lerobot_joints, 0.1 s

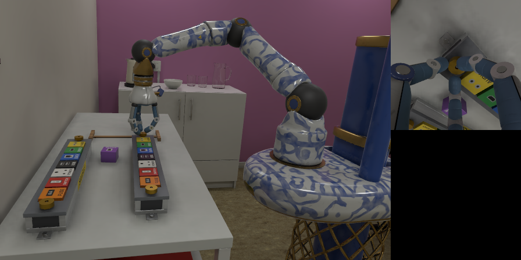R joints 73 54 70 93 126 -72 86, 493 -244 926, 0 -1 -100, -22 98 -1, 19, tips 0 -20 146, 14 2 143, -17 8 146. Torso joints 510. Base. Camera 601 730 1214, -28 -92 -28, -96 27 6
{"j1.pos": 72.6, "j2.pos": 54.3, "j3.pos": 70.3, "j4.pos": 93.3, "j5.pos": 125.8, "j6.pos": -72.1, "j7.pos": 85.8, "grip.pos": 14, "thumb_x.pos": 0.0, "thumb_y.pos": -19.9, "thumb_z.pos": 145.9, "index_x.pos": 14.5, "index_y.pos": 1.6, "index_z.pos": 143.3, "middle_x.pos": -16.9, "middle_y.pos": 8.1, "middle_z.pos": 145.7, "t1.pos": 509.6, "forward.pos": 0.0, "left.pos": 0.0, "turn_left.pos": 0.0}

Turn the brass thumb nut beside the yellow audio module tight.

{"j1.pos": 72.5, "j2.pos": 54.1, "j3.pos": 70.4, "j4.pos": 92.9, "j5.pos": 126.4, "j6.pos": -72.7, "j7.pos": 86.0, "grip.pos": 25, "thumb_x.pos": 0.0, "thumb_y.pos": -23.4, "thumb_z.pos": 147.1, "index_x.pos": 24.5, "index_y.pos": 17.6, "index_z.pos": 147.3, "middle_x.pos": -20.9, "middle_y.pos": 13.1, "middle_z.pos": 146.7, "t1.pos": 509.6, "forward.pos": 0.1, "left.pos": -0.1, "turn_left.pos": 0.0}
